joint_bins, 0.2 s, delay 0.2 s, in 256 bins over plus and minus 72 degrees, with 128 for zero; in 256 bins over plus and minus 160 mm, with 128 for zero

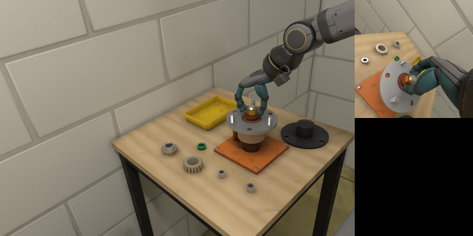R joints -13 -9 -10 126 5 26 -10, 447 40 132, -1 0 -100, 99 15 -1, 34, tips 13 16 105, 20 62 106, 6 63 106. Torso joints 450. Base. Camera 67 562 504, 69 -52 -51, -65 -75 -12

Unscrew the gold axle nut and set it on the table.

131 135 141 121 106 151 182 103 128 130 128 128 126 128 128 125 128 128 128 128 128
